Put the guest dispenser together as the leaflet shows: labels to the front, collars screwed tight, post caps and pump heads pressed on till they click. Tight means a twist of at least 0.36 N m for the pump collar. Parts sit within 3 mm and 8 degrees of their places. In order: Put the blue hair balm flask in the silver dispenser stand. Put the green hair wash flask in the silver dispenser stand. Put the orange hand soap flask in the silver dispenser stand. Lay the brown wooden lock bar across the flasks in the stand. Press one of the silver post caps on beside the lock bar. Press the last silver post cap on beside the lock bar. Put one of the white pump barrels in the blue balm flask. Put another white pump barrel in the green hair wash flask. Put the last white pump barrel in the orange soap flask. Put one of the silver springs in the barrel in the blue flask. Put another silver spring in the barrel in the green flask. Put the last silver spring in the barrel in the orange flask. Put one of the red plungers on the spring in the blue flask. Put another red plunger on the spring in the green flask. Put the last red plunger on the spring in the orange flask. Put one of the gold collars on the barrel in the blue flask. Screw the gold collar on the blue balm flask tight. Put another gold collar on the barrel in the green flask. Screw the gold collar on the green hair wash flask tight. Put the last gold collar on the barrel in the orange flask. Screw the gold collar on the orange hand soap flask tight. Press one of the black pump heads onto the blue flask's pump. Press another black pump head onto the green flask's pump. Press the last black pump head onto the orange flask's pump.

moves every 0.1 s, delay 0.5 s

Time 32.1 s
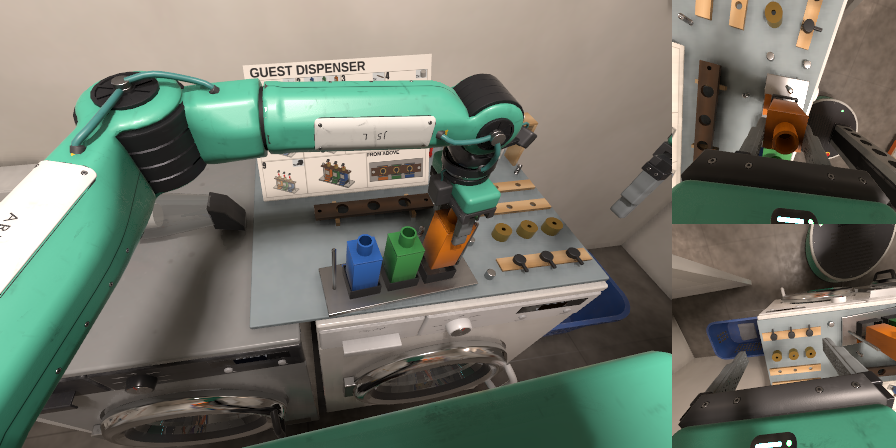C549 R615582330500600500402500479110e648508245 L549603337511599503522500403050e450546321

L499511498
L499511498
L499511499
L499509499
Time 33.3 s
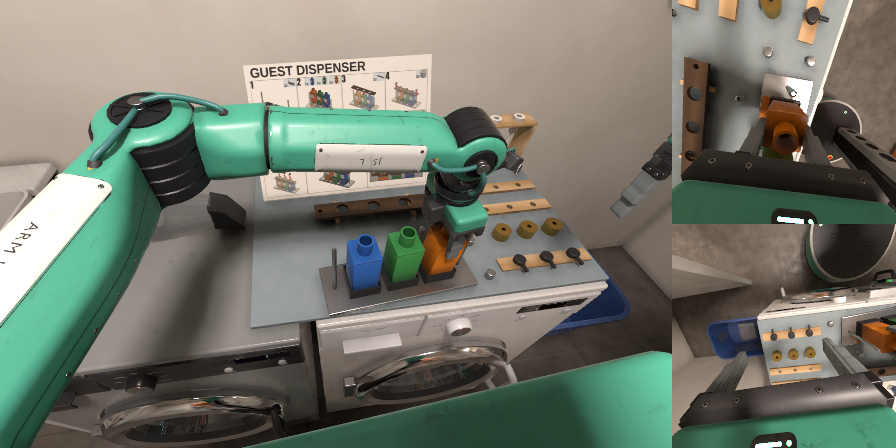C549 R615582330500600500402500479110e648508245 L549613337512599503522500402050e450551321

hold
hold
L498496499
L498491499
L498476498
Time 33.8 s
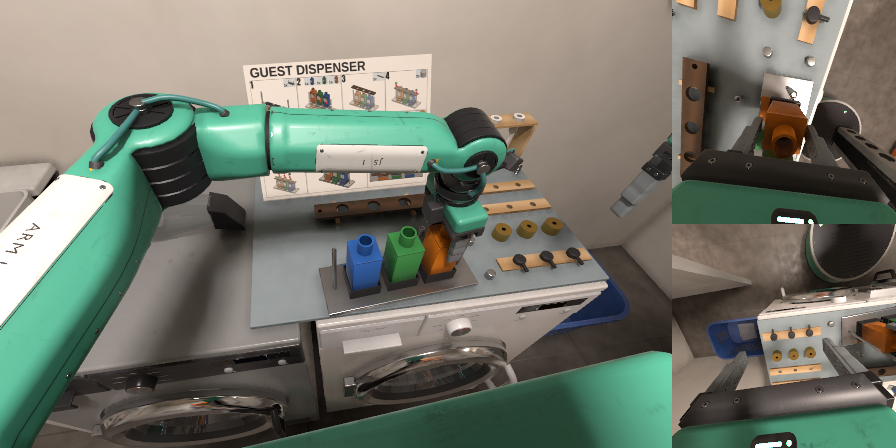C549 R615582330500600500402500479110e648508245 L549614337512599503522500402062e450552321

L498462500
L493458508500501501500
L487464518500501502500
L480477531500502503500
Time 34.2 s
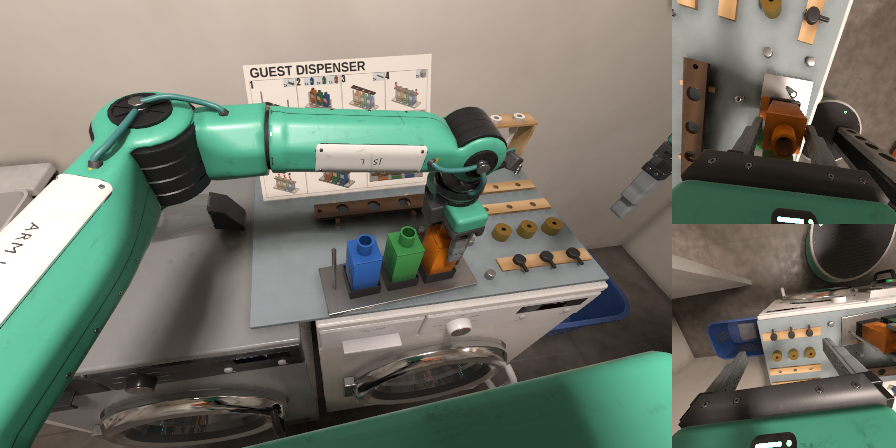C549 R615582330500600500402500479110e648508245 L549613337512599503522500402062e450552321

L474489540499502503500
L471495544499502503500
L471496544500502503500
L472497544500503504500
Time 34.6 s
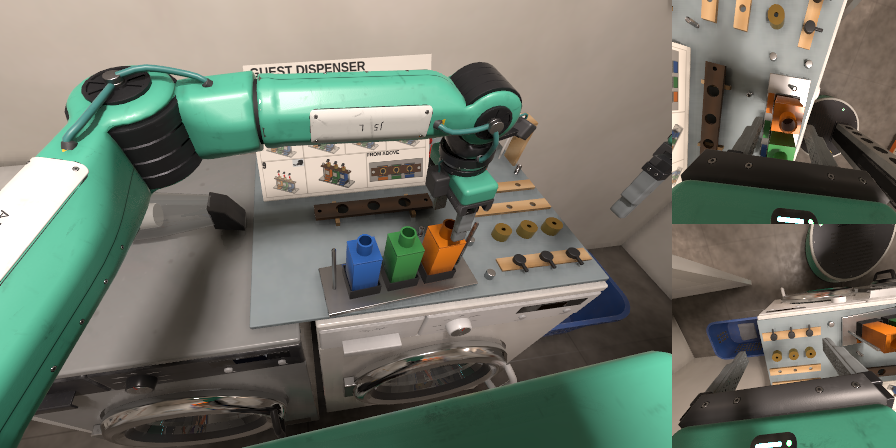C549 R615582330500600500402500479110e647508245 L547598339511599503521500402062e449545321

L472499543500503504500
L473509540500502504500
L476522535501502503500
L484537523
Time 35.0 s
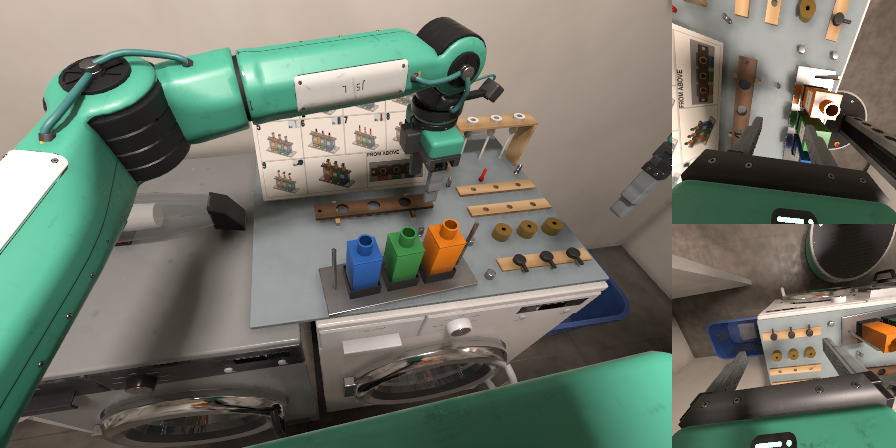C549 R615582330500600500402500479110e648508245 L537594356507600501518500402062e446542321

L492546511
L497550503500500501500
L499549499
L500540499501500500500
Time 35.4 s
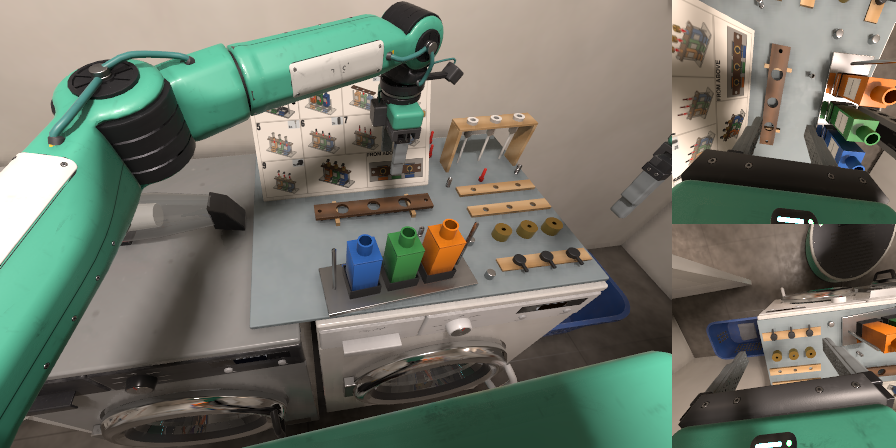C549 R615582330500600500402500479110e648508245 L525596374501600500514500401062e447543321

L500529499
L499516498
L499507498
hold
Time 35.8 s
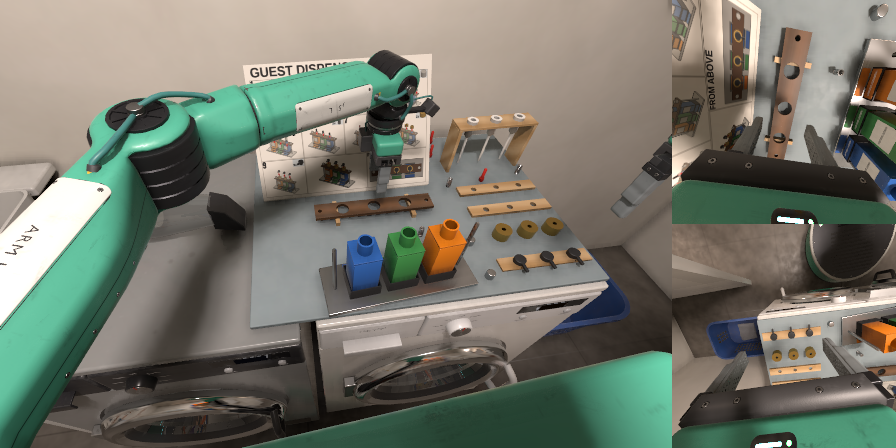C549 R615582330500600500402500479110e648508244 L523616379500600500513500401062e449553321

hold
hold
hold
hold
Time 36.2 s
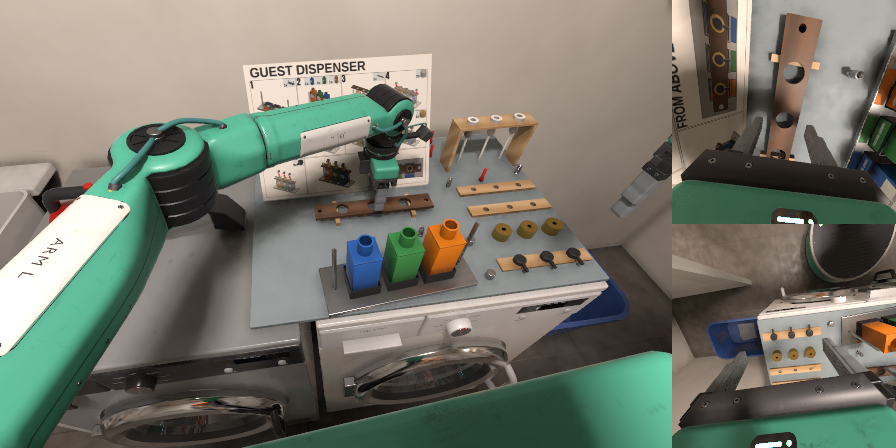C549 R615582330500600500402500479110e648508244 L522627379500600501513501401062e449561321

L499503498
L499508497499499500500
L498514497
L499516498
L499512498
L499505498
hold
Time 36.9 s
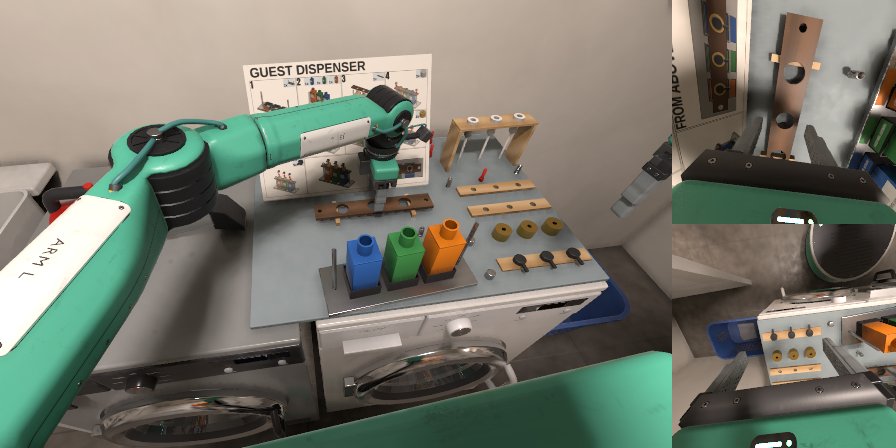C549 R615582330500600500402500479110e648508245 L522628379500600501514501401062e449561321

L499500499
hold
hold
L499499499500500500470
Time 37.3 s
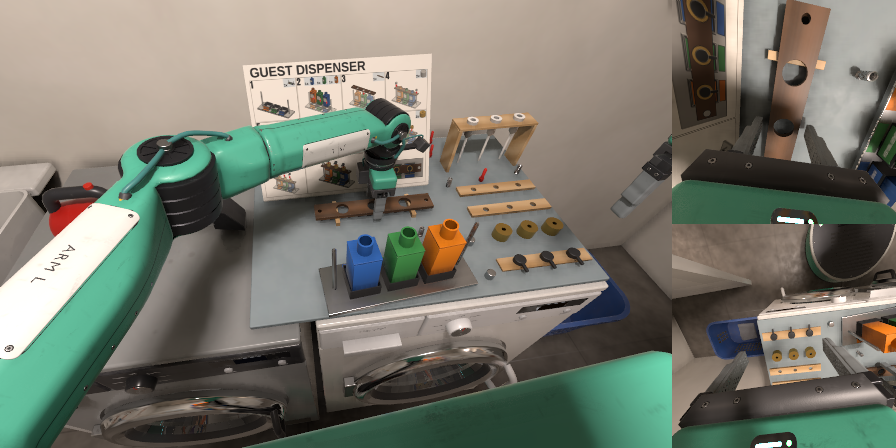C549 R615582330500600500402500479110e648508244 L522634379500600499514499401062e450565321

hold
hold
hold
L499498498
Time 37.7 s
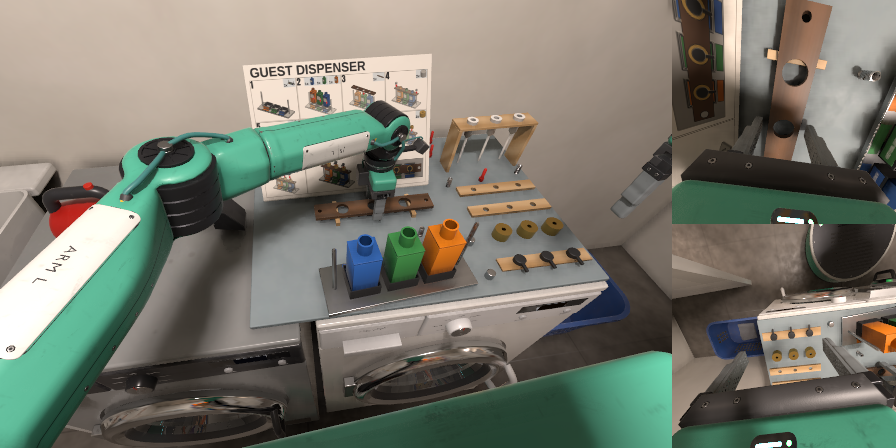C549 R615582330500600500402500479110e648508245 L522635379500600500514500401062e450565321

L499496498
L499490499
L500474499
L500459498
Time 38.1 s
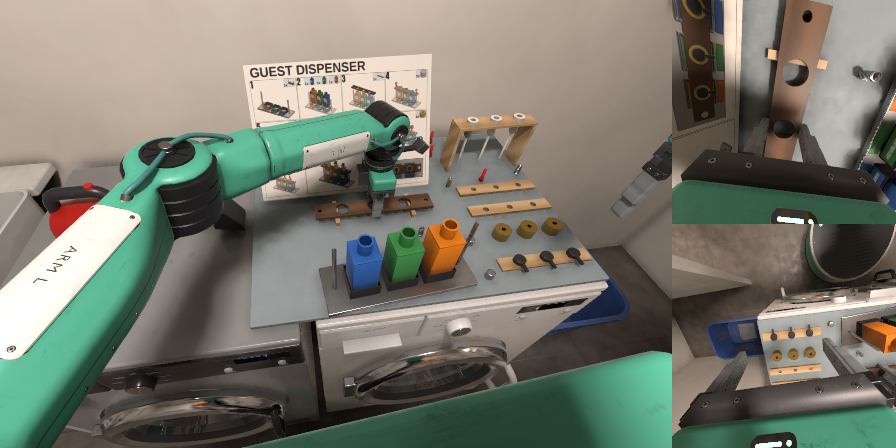C549 R615582330500600500402500479110e648508245 L522635379500600499514500401043e450565321

L499449498
L499447498
L500447496
L501449490
L503457477500499500500
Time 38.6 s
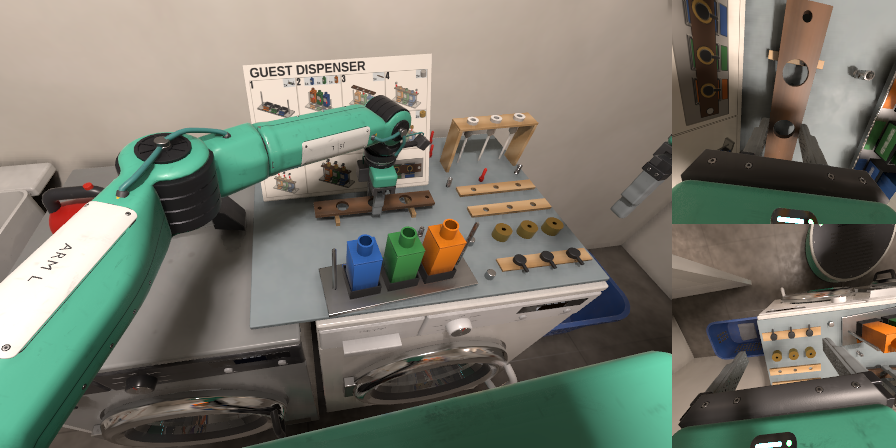C549 R615582330500600500402500479110e648508244 L522630379500600499514500401043e449562321

L505468464500498500500
L506482454500498500500
L507493449500497500500
L508500447499497500500
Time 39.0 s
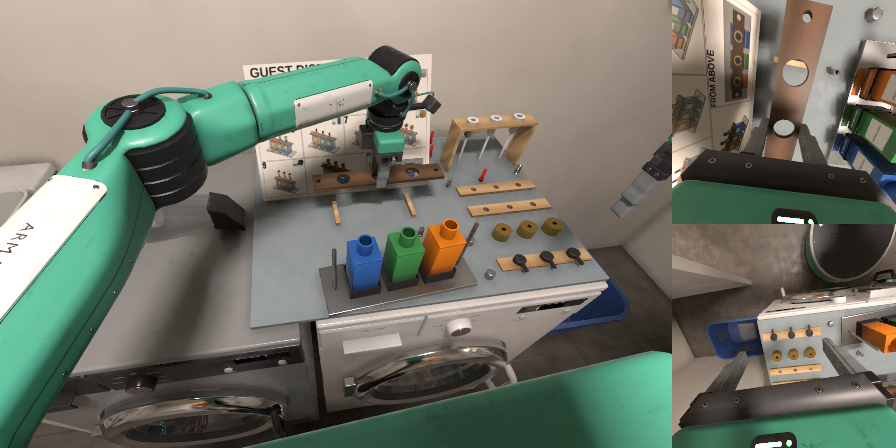C549 R615582330500600500402500479110e648508244 L523609378500600500514500401043e448551321

L509502447499497500500
L509502448
L508503450499498500500
L506506461
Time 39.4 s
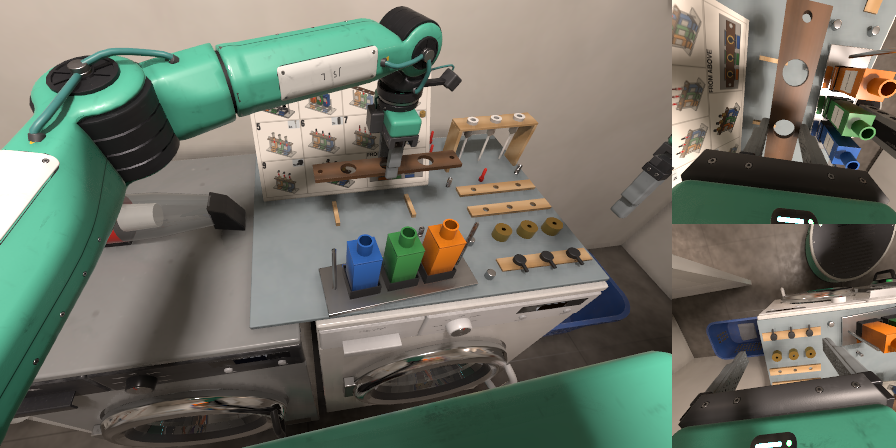C549 R615582330500600500402500479110e648508245 L525595365500600501516501401043e442542321

L504509474
L501508487500499499500
L500504495
L499501498500500500500
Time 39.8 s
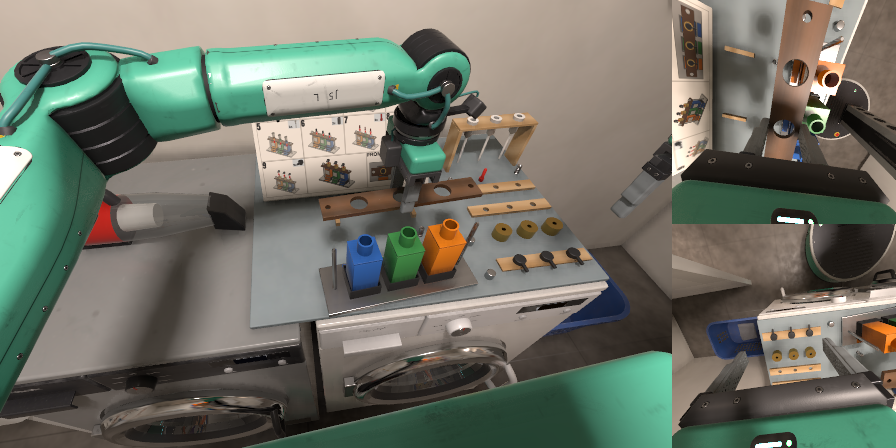C549 R615582330500600500402500479110e648508245 L529595344500600501520501402043e438540321

hold
hold
hold
hold
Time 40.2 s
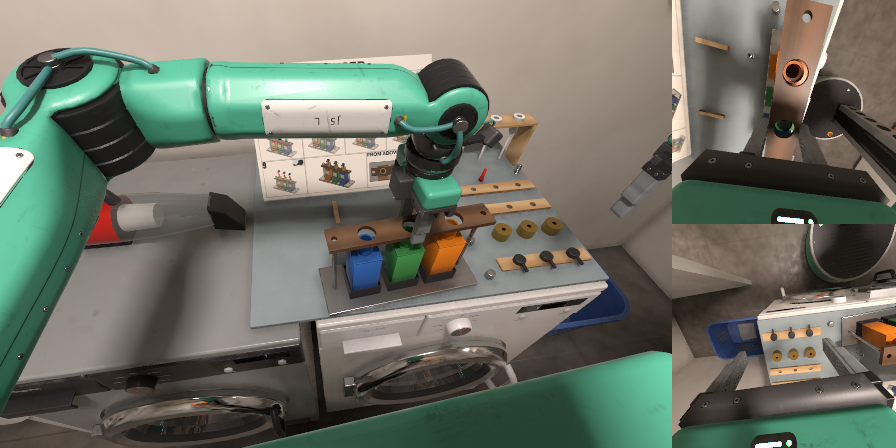C549 R615582330500600500402500479110e648508245 L531598332500600500522500402043e438541321

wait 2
L499500500
L499502501500499500500
L499504500
L499504499
L499504499
L499503499
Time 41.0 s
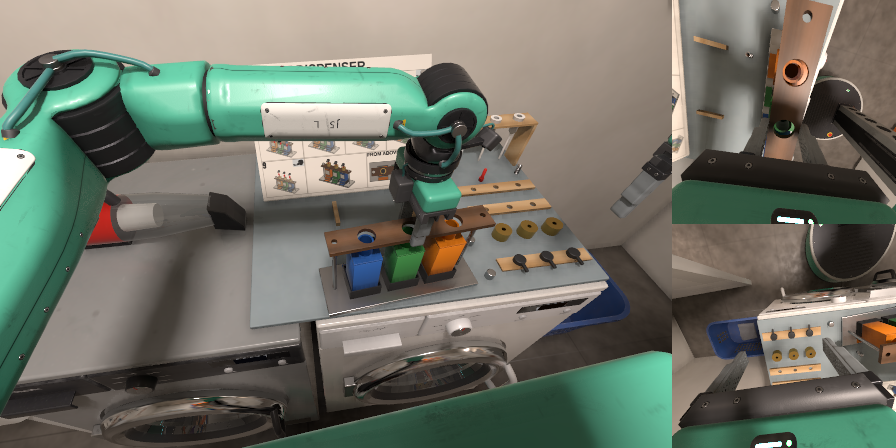C549 R615582330500600500402500479110e648508245 L531599332500600500522500402043e438541321

hold
hold
hold
L499503499
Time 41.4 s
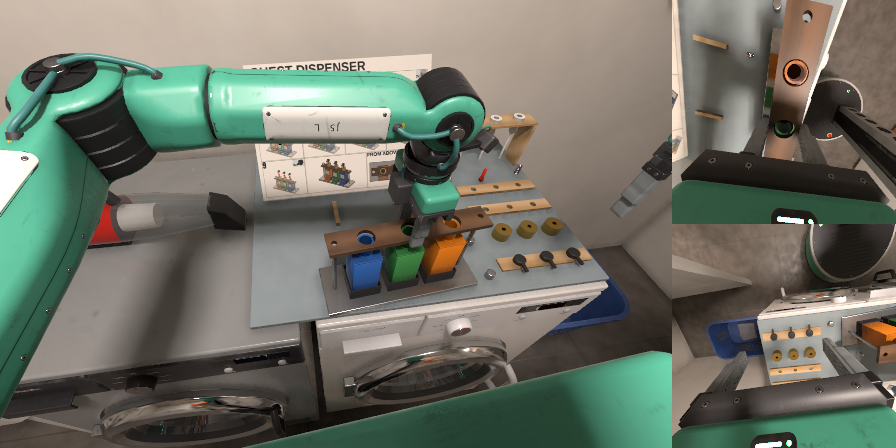C549 R615582330500600500402500479110e648508245 L531601333500600500523500403043e438542321

L499507499
L499510498
L499510499
L499508499
L499504499
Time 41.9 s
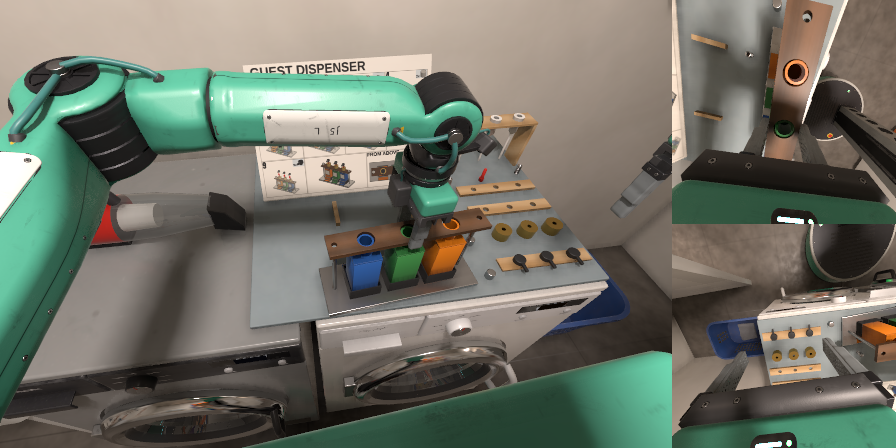C549 R615582330500600500402500479110e648508245 L530602333500600500523500403043e438543321

L499501499
L499500499
hold
hold
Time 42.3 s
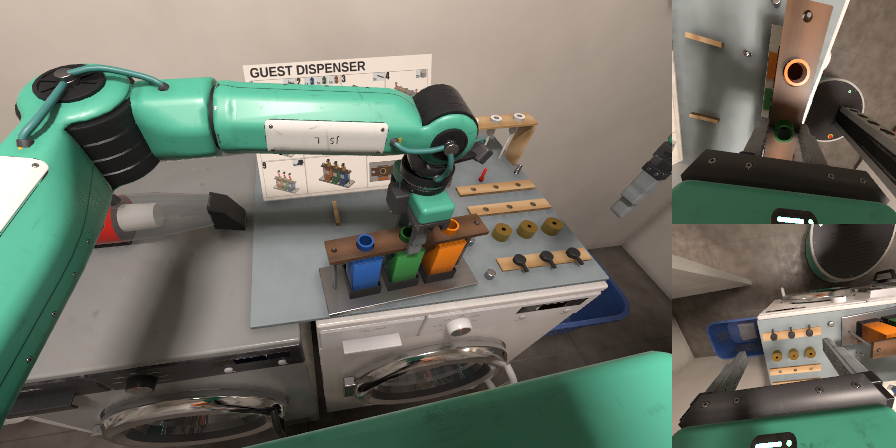C549 R615582330500600500402500479110e648508245 L531606333500600500523500403043e438545321

hold
R500499499
R501500500500501501500e505509502
R501502501500502502500e509517501
R501504502501503503500e511523502
R501505503501503504500e512527503
R501505505500503504500e513531506
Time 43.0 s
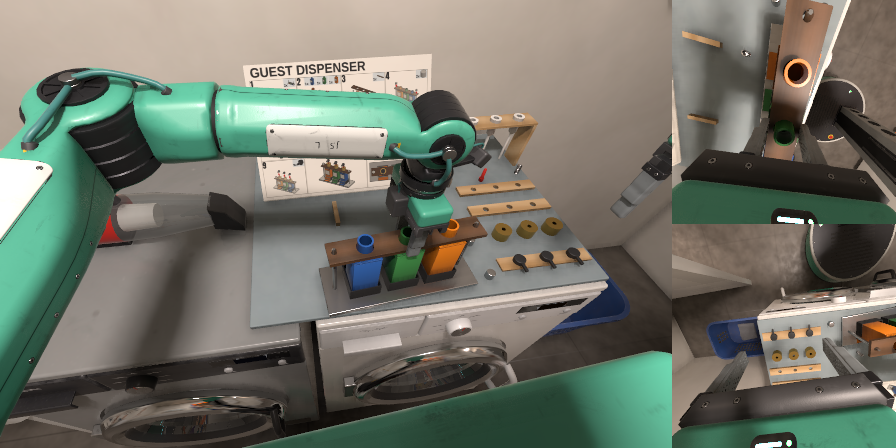C549 R615582330500600500402500479110e648508245 L531607333500600500523500403043e438546322

R499507507499503504500e514537510
R497508509499503505500e513540514
R494508512499502505500e512542517
R491507514499501504500e509543523
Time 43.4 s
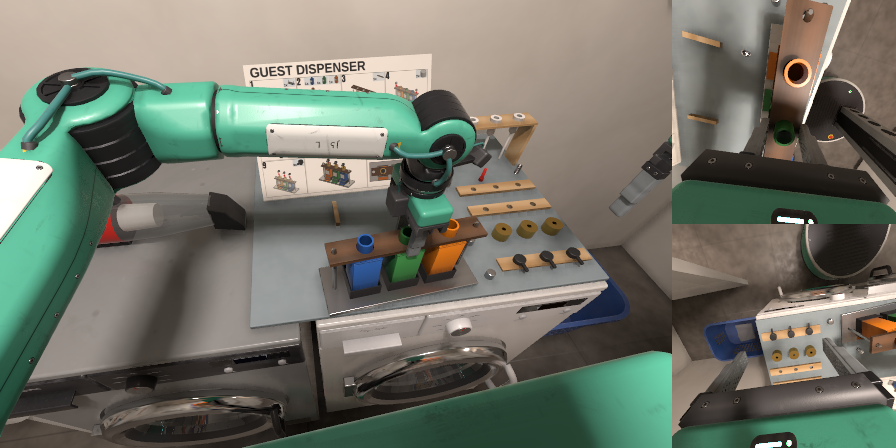C549 R616583331496600501402497482110e650514245 L530607333500600500523500403043e438546322

R487506517499501503500e506543529
R483504520499500503500e503540533
R480501522499499502500e500537538
R478498523499498500500
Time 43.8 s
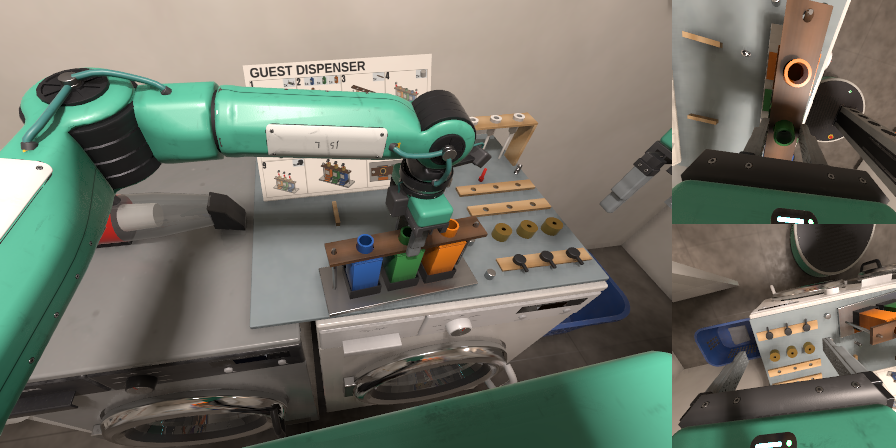C549 R616587335489599500401489487110e656528248 L530607333500600500522500403043e438546322

R476494524499498499500
R474491523499497498500e489519545
R474487523500497497500e486513544 Le502499499
R474484522501497495500e486506542
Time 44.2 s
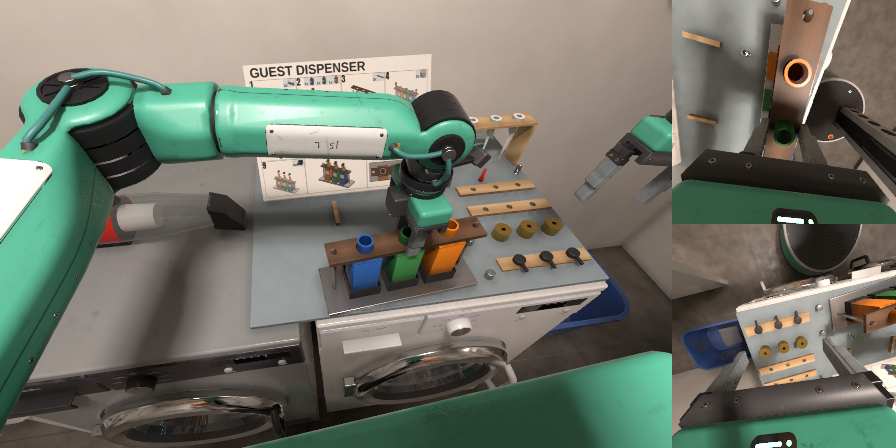C549 R610589343484599499402484488110e658546259 L530607333500600500522500403043e437546322

R475480520501498494500e484502541
R476479518501498494500e484497537
R480481514502498495500e484495532
R483482511502498495500e486495527
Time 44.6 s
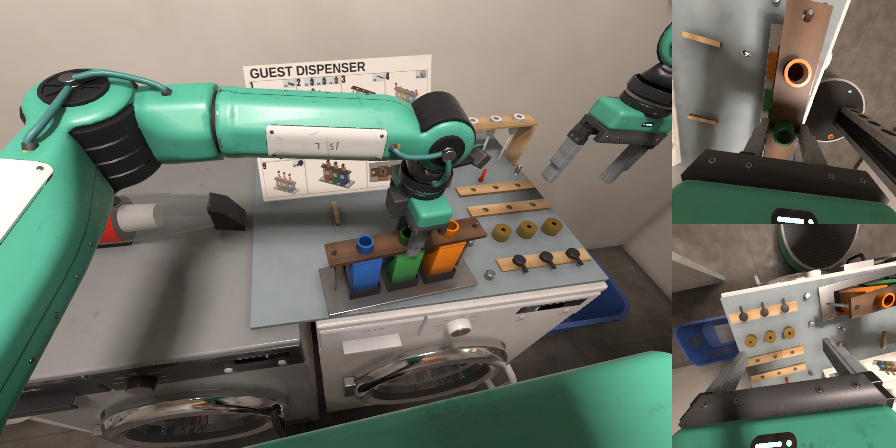C549 R600587353485599497402485484110e655557276 L530608333500600500522500403043e438546321

R486484509502499496500e488495522
R489487507501499497500e490494516 Le501500500
R493491503501499497500e493496511
R496495501e495498507
